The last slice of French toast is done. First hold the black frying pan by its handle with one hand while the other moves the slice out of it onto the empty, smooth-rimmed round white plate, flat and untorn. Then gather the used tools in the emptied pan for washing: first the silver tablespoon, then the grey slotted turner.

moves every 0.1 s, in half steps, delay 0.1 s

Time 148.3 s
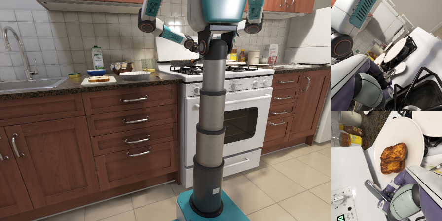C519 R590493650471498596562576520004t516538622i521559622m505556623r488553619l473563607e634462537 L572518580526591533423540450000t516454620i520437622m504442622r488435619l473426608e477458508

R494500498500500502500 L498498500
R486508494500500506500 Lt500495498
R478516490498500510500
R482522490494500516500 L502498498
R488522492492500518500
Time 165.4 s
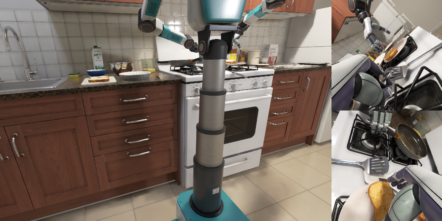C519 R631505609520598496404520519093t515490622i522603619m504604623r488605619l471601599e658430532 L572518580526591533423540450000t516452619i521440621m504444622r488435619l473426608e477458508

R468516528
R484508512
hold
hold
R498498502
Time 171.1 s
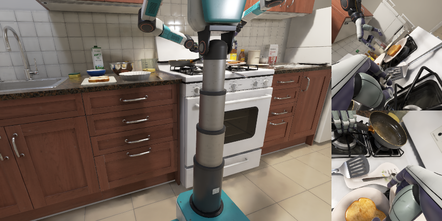C519 R629498615518598489417521551040t515508617i515589621m506536587r491531579l482532571e657428533 L572518580526591533423540450001t516455620i521438621m504442622r488433619l473424607e477458508

R488494508502538500500t501509493i501490488 Lt499525501i500483502m500485500r500488500l500491498
R490494506502538500500t501510495i501490493 Lt499524501i500483501m500485500r500488500l500490497
R490496506500538500500t501510497i501490498e504486496 Li500485499m500489500r500488500l500492497
R488496508502538502500t501509498i501494499 Lt500506500i500491499r500493500l499494498
R486496508504538502500t501504499i501495500 Lt500501501i500497500r500498500
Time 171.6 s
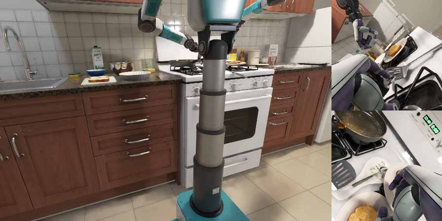C519 R626497617513598484440521577017t517523605i517573605m506536587r491531579l482532571e658426532 L572517580526591533423540450050t515484621i521415623m504422622r488416619l473410604e477458508

R488498506504538504500i500495500 Ll500499500
R492498504504538506500i500496500 Li500502500r500502500l500501500
R490498506506538506500t500501500 L500498498i500502500r500503500l500502501
R486500510508536506500i501497499r500500499 L492484496i500503500l500502501
R484502510510536506500t500499500i500499500 L486460486r500503500l500502501
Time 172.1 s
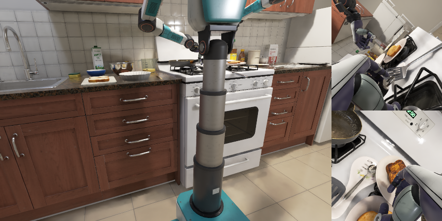C519 R622497619502599485474515595009t518528604i518567605m506536587r491531579l482532571e660425530 L572517579526591533423540450053t515485622i521414623m504420622r488416619l472409604e476457508

R486502506510536506500t500501500i500501500 L472436474500498500500i500503500r500503500l500503501
R486502504512536508500i500501500 L458422464498496500500i500503500
R486504504514534508500 L442424458498492498500i500503500l500503501e424468471
R488506504514534510500 L428436455496488498500i500503500e420474459
R488506504516534510500 L414452455494484500500l500502501
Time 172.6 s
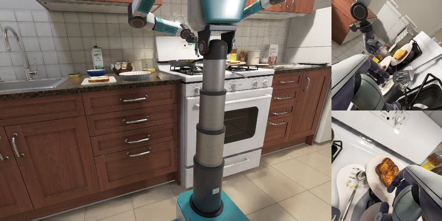C519 R618498621493600496502504600007t518529604i518566605m506536587r491531578l482532571e660425530 L562501572525591534425540447051t515485622i521418623m504420622r488419619l472413605e462452503

R486506506516534510500 L406462455494480500500l501502501
R486506506516534510500e494506506 L404468455494478498500l501503501
R486506506516536510500e490506510 L402472455494478498500
R486506506516536508500 L402472455494480500500l500502501
R486508506516534508500 L402472455492480500500
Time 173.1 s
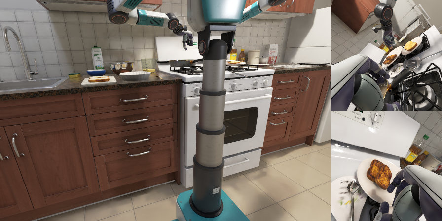C519 R614500624485598514534492594007t518529604i518566605m506536587r491531578l482532571e659427531 L537491560520592533437538432050t515485622i521420623m504420622r488419619l473416606e442449485

R484512504514534508500 L402472457492478498500
R484516504512536506500 L402472457494478498500e447460416
R484516506512536506500 L402470457494480500500
R486518504510536506500 L402470455494480500500
R486520502510538504500 L408472455494480500500
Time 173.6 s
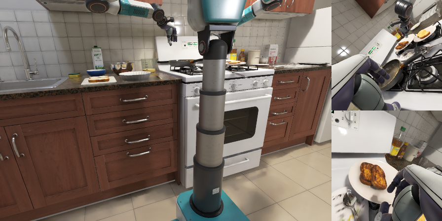C519 R610503626486594531563485576007t518529604i518566605m506536587r491531578l482532571e653432535 L510483548515594531452535419050t515485622i521420623m504420622r488419619l472418606e427440462

R484524506508538502500 L414474461494480498500
R484528508506538502500e446522532 L426478469494484498500
R486530506504538502500e442522532 L442482476496488500500
R486530504504538500500e436528530 L466488484498492500500
R484534504502538500500e432530526 L488496494
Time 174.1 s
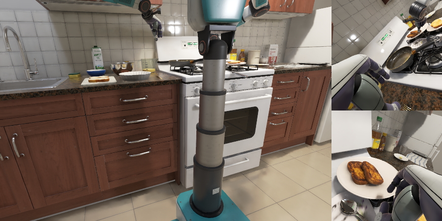C519 R606510628496591541586483548007t518529604i518566605m506536587r491531578l482532571e640439543 L489476538511595529467531411050t515485622i521420623m504420622r488419619l472418606e421431440

R482534506500538500500 L498500500
R482536506500538500500 L498502500
R484532506500534500500
R488530504500532498500 L500498498
R490522504500526500500
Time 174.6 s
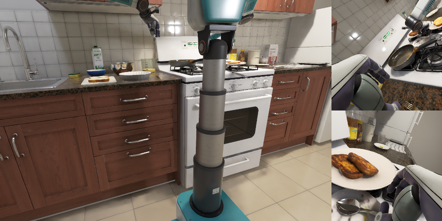C519 R602520629510591540597483515007t518529604i518566605m506536587r491531578l482532571e620448549 L487476537511595529468531410050t515485622i521420623m504420622r488419619l472418606e421430438

R490518502500520500500
R496510500500512500500
hold
hold
hold
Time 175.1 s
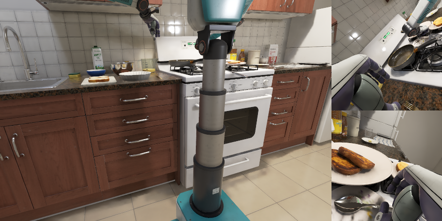C519 R601524630516591538598483499007t518529604i518566605m506536587r491531578l482532571e608452549 L487476537511595529468531410050t515485622i521420623m504420622r488419619l472418606e421430438

hold
hold
L502500500
hold
hold
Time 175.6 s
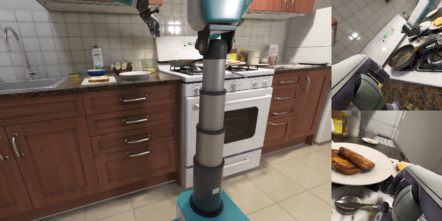C519 R601524630516591538598482500007t518529604i518566605m506536587r491531578l482532571e608452549 L487476537511595529468531410050t515485622i521420623m504420622r488419619l472418606e421430438

R500498498
L500500500
R498506502
R504524500 L500500500
R512540498
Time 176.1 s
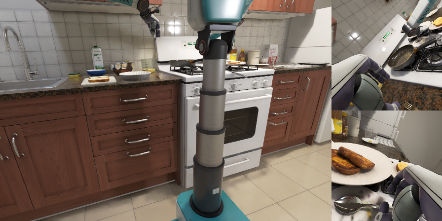C519 R601525630516591538598482500007t518529604i518566605m506536587r491531578l482532571e608452549 L487476537511595529468531410050t515485622i521420623m504420622r488419619l472418606e421430439

R512544500
R510540500
R510530498
R508520498
hold
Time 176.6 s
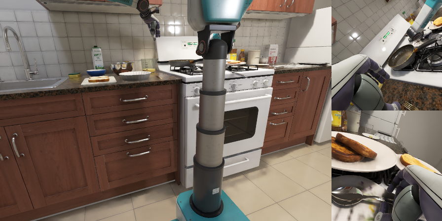C519 R604536630516591538598482500007t518529604i518566605m506536587r491531578l482532571e602459547 L487476537511595529468531410050t515485622i521420623m504420622r488419619l472418606e421430439

hold
hold
Rt499502501i500498500
Rt499504501i500495500
hold
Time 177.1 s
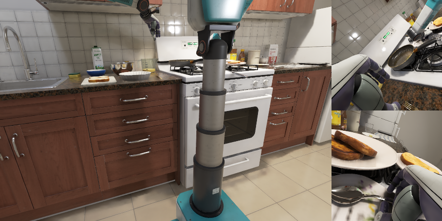C519 R604536630516591538598483500006t518530604i518565605m506536587r491531578l482532571e602459547 L487476537511595529468531410050t515485622i521420623m504420622r488419619l472418606e421430439

Rt500503500i501495499
Rt500502500i501495499
Rt500502500i501495499
Rt500502500i501495499
Rt500503500i501495499
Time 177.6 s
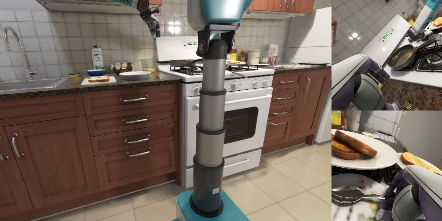C519 R604536630516591538598482500000t518535604i519557604m506536587r491531578l482532571e602459547 L487476537511595529468531410050t515485622i521420623m504420622r488419619l472418606e421430439

Rt500504500i500496499 L500498498
Rt500500499i500499499
R500500500t500502497i500497498m500499497r500499497l501500498 L500500500
R502502500t501503497i501496497m500498496r500499496l502499496 L500500502
R502496500t501506497i501495497m500498496r500499496
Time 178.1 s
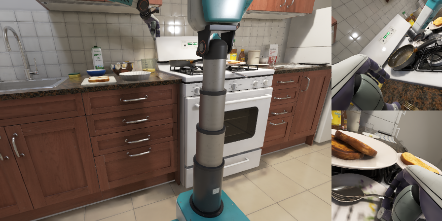C519 R604536630516591538598482500000t518537603i520554603m506535585r491531576l482532569e602459547 L487476537511595529468531410050t515485622i521420623m504420622r488419619l472418606e421430438

R498482498i501494497m500498496r500499496l502499496
R492470498t500502499i501495497m500498496r500499496l502499496
R486466496t499501500i501496497m500499496r500499496l501499496e518476510
R480466494m500499496r500499496l501500498
R476466494r500499496l500501499
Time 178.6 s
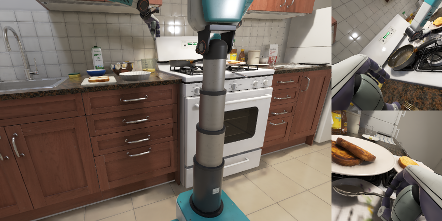C519 R601529629516591538598482500000t518538604i520554603m506533579r492529571l483530562e606455548 L487476537511595529468531410050t515485622i521420623m504420622r488419619l472418606e421430438

R478468494m500500497r500500497
R484464496
R490466496
R496480498
hold
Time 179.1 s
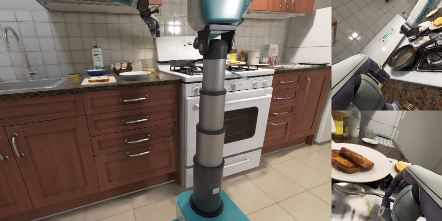C519 R597522628516591538598482500000t518538604i520554603m506533576r492529570l483531561e608451550 L487476537511595529468531410050t515485622i521420623m504420622r488419619l472418606e421430438

hold
hold
hold
R500500498
hold
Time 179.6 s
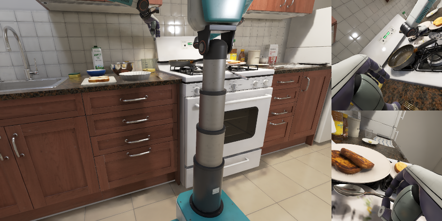C519 R597522628516591538598482500000t518538604i520554603m506533576r492529570l483531561e609451550 L487476537511595529468531410050t515485622i521420623m504420622r488419619l472418606e421430438

hold
R502498498 L502498498
hold
hold
hold
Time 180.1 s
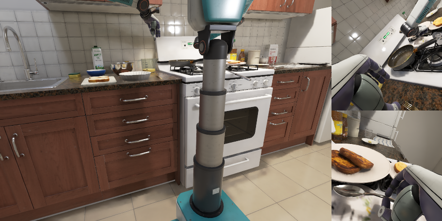C519 R598522628516591538598482500000t518538604i520554603m506533576r492529570l483531561e609451549 L487476537511595529468531410050t515485622i521420623m504420622r488419619l472418606e421430439

R498498500
hold
hold
R504498498
hold
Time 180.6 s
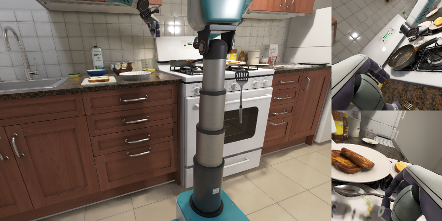C519 R597522628516591538598482500000t518538604i520554603m506533576r492529570l483531561e609451550 L487476537511595529468531410050t515485622i521420623m504420622r488419619l472418606e421430439

hold
R498500500
hold
hold
hold
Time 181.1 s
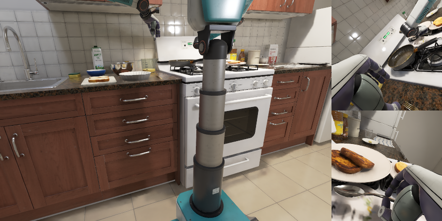C519 R597522628516591538598482500000t518538604i520554603m506533576r492529570l483531561e608451550 L487476537511595529468531410050t515485622i521420623m504420622r488419619l472418606e421430439

hold
hold
hold
hold
R488472502
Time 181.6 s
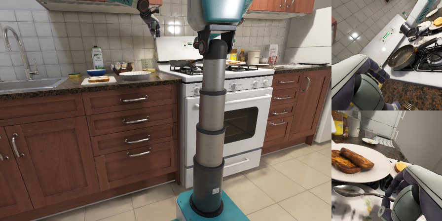C519 R597522628516591538598482500000t518538604i520554603m506533576r492529570l483531561e608451550 L487476537511595529468531410050t515485622i521420623m504420622r488419619l472418606e421430439

R472446504
R458430506500498500500i501495496m500500501r500500498
R450428506500496500500t499500500e482466514
R440436510500488500500e478464514
R432454514498478502500 L500500502
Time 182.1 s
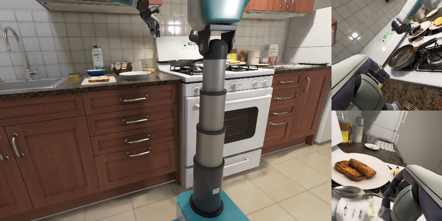C519 R587507630515591539598483502000t518538604i520554603m506533577r492529569l483531561e606445552 L487476537511595529468531410050t515485622i521420623m504420622r488419619l472418606e421430438

R430476515498468504500
R428492513500464504500t499502499m500500499
R428502511498462504500t499501499i500496497
R428506513498460504500
R428506513500460504500t500501499
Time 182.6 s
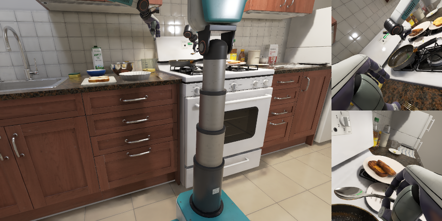C519 R567503634500592539593486533000t517538604i520554603m506533576r492529569l483531561e602441553 L487476537511595529468531410050t515485622i521420623m504420622r488419619l472418606e421430439

R428508511500462504500e482496502
R430510513498462504500t500502499i501495496r500500497l501500500
R430514513498462504500i501494496m500500498l501500499 L500498500
R440536512500468504500t500503498m501500497r500500496l501500498
R452560510500474504500t500504498i502493495m501500496r500500496l501500498
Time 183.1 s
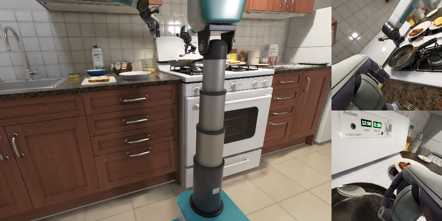C519 R545508638483592534574489566000t518538604i520554603m507533574r492529568l483531560e595443553 L487476537511595529468531410050t515485622i521420623m504420622r488419619l472418606e421430439

R474576506500484502500t500505498m500500497r500500496l500500498
R490576502m500500497
R498562500500498502500t500505498i499493495r499500497l500500499
R500544498r500500498
R502522500t501501500i500498499m500500501r499500500
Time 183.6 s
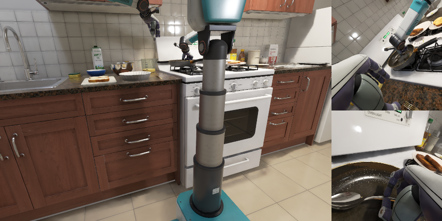C519 R541525638479592532569491572000t517538604i521554603m507533570r492529564l483531557e587452549 L487476537511595529468531410050t515485622i521420623m504420622r488419619l472418606e421430439

Rt500499500i503499499r500500501l500500501
Ri503500499
Rt499498500i501500499
Ri501501500
Rt500496502i500505501m500500505r500500503l500500502
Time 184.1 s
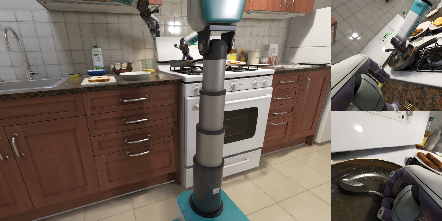C519 R541527638479592533569491572000t518537604i523555603m507533571r492529565l482531558e585454548 L487476537511595529468531410050t515485622i521420623m504420622r488419619l472418606e421430439

Rt499492501i498509502m499502508r500501507l501499506
Rt500490500i495513502m499502509r500501505l500501509
Rt499490499i496511501m499503508l500501505
Rt499491501i496510500m500502507r499501503l500501503
R498498500t499491502i497509500m500501505r499501503l500501502
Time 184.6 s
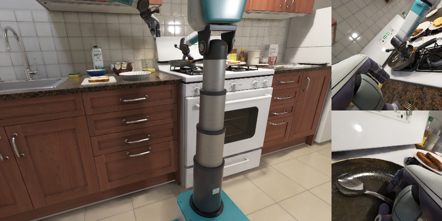C519 R542527638479592532569491571013t517525604i519569605m506535582r492530572l482531565e586454548 L487476537511595529468531411050t515485622i521420623m504420622r488419619l472418606e421430439

Rt500495502i498506500m500500503r499501503
Rt500498500m500500502r500501503l500501502
Ri499502500r500501503l500501502
R500494500t499496501i499505502l500501502
R502490500t500499500i500502500l500500503e504488506
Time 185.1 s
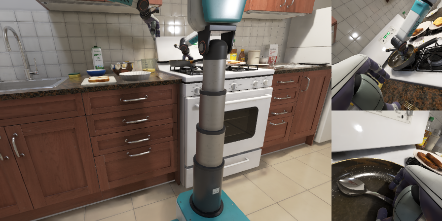C519 R541527638479592532569491572023t516519606i516577605m506536587r491531577l482532568e585454548 L487476537511595529468531410050t515485622i521420623m504420622r488419619l472418606e421430439

R502486500t499495502i499504503r500500501
R502484498t499497501i499502502
R502484498t499494506i499505507
R500484500t500498503i500501502
R498490498t500496505i500503505
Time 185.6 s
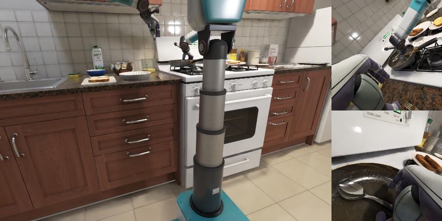C519 R542522638479592533569491572033t515512611i515583611m506536587r491532578l482532570e588451550 L487476537511595529468531410050t515485622i521420623m504420622r488419619l472418606e421430439

R496494494t500498502i500502502
R496494490t500495507i500505507
R496494490t500495508i500507508
Rt498492507i500509506
Rt501491504i500509502
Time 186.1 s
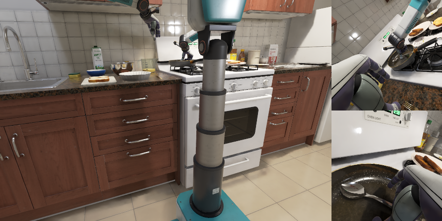C519 R541521637479592532569491572043t515506619i515590620m506536587r491532578l482532570e589450550 L487476537511595529468531410050t515485622i521420623m504420622r488419619l472418606e421430439

Rt502491502
Rt503494501
Rt500497500
R500496498t498499500 L498500498
R500474496t498500500 L480500492498494500500
